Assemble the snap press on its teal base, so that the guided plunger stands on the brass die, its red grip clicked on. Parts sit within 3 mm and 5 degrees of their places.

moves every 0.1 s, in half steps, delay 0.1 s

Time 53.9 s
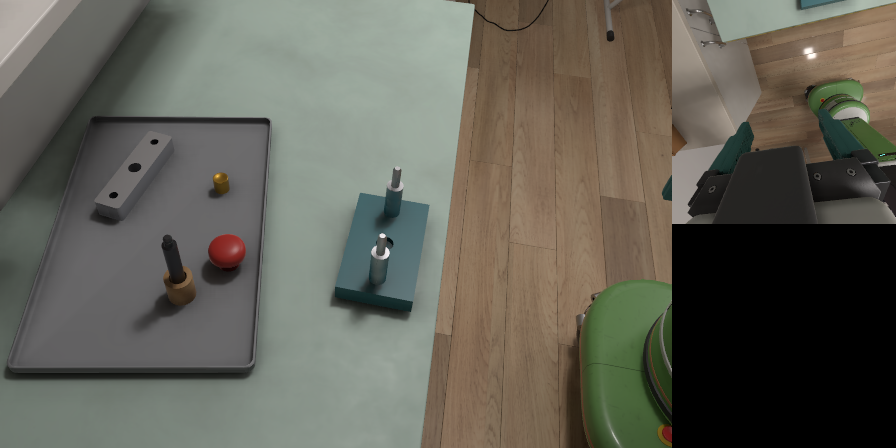C550 R566598324500600500520500598094e646550344

hold
B502500499
B508501496
B516502492
B523503488
B529504485
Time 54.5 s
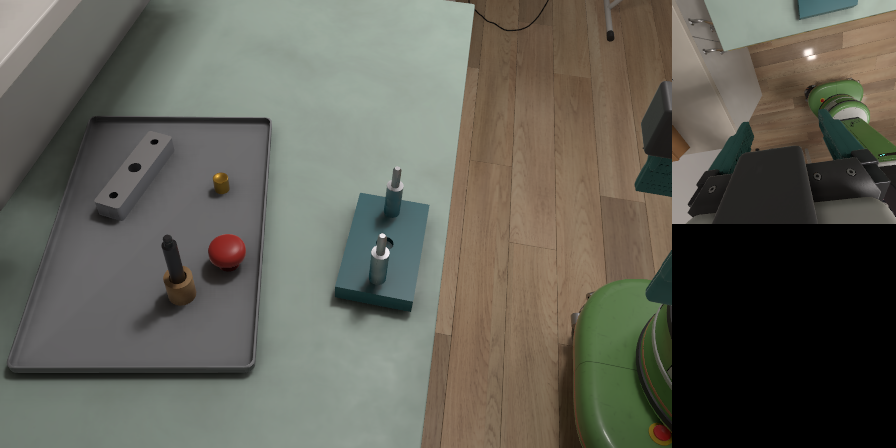C550 R559598327500600500522500598094e641550345

B534505483
B538505481
B540505480
B541505479
B539505480
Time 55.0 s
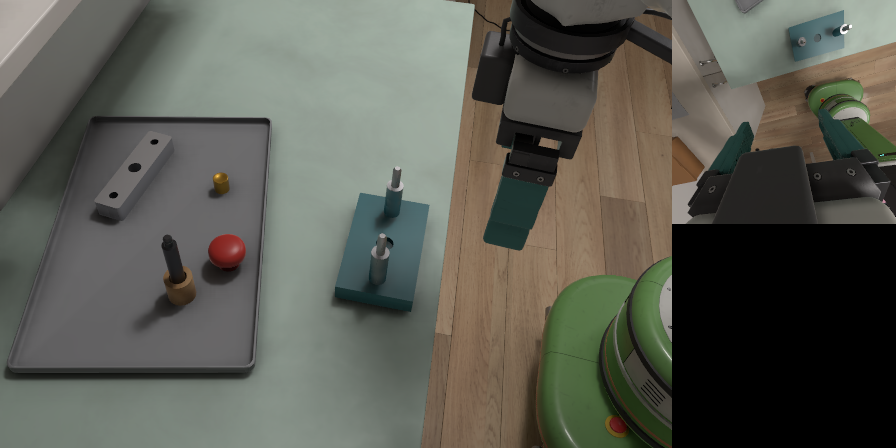C550 R533598339500600500529500596094e617550351

B536505482
B532504483
B527504486
B520503490
B512502494
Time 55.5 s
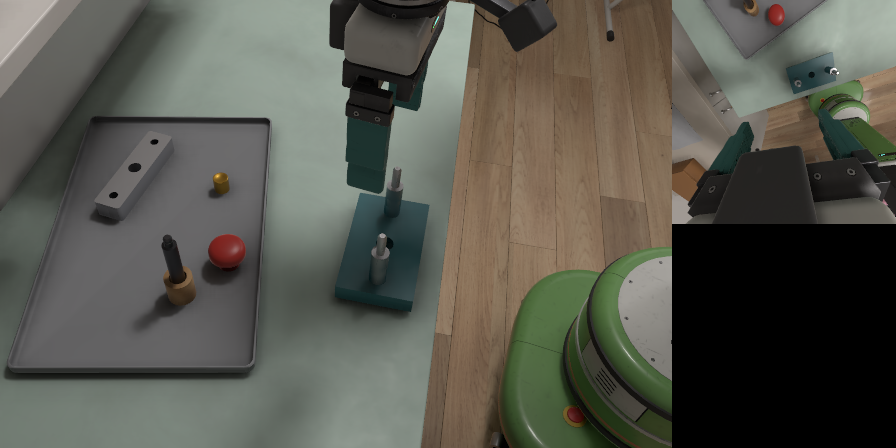C550 R511598352500600500535500594094e594550359

hold
hold
hold
hold
hold
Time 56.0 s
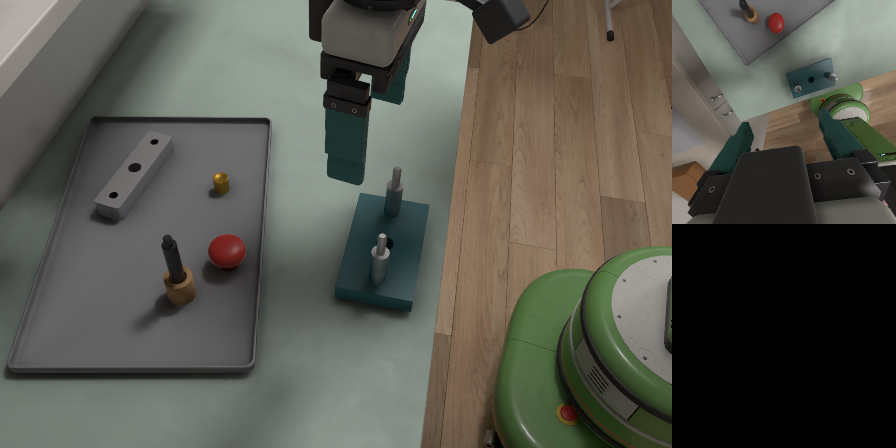C550 R509598353500600500535500594094e590550360

hold
E506492
E517479
E524472
E520477
hold
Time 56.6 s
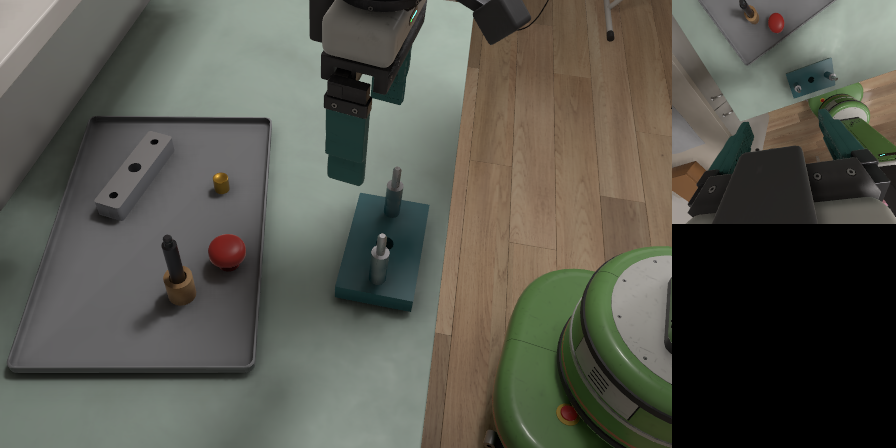C550 R509598353500600500535500594094e590550360

hold
hold
hold
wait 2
R496510506500500500460
R491526511500498500460
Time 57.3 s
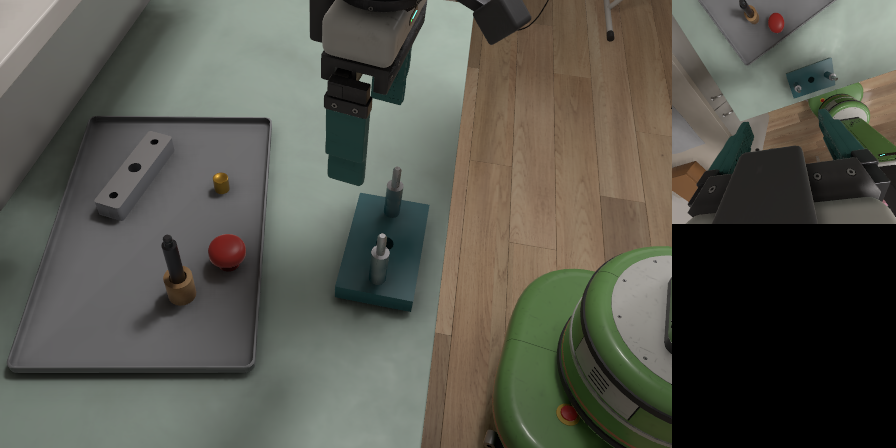C550 R509598353500600500535500594094e590550360

R483550523500494500460
R474568534500488500460e479532491
R463582546500484500460e469536490
R457584551500480500468e456536491
R452584555500478500500e450538493
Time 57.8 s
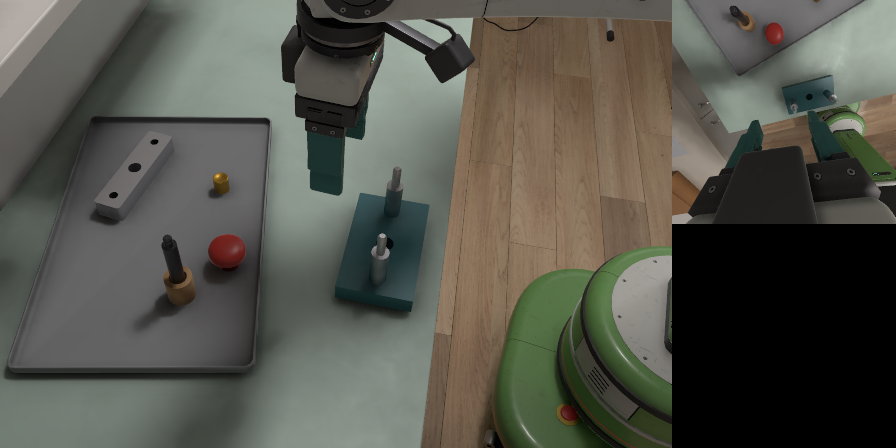C550 R502614361500600500526500597061e585557358

R450582557500480500500e442536496
R448580559500480500500
R446576561500478500500
R444572563500478502500
R442570564500480502500
